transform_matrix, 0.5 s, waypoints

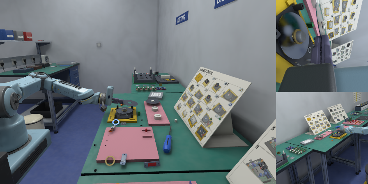R 379 -427 898, 1 -99 -17, 0 -17 99, 0. Base. Camera -508 -496 1219, 96 -3 -29, -3 -100 0
matrix: 1.000 -0.002 0.007 0.379 0.007 -0.169 -0.986 -0.427 0.003 0.986 -0.169 0.898; gripper: 0.000
base: 0.000 0.000 0.000

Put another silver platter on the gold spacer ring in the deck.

matrix: 1.000 -0.001 -0.008 0.376 -0.008 -0.114 -0.993 -0.399 0.000 0.993 -0.114 0.884
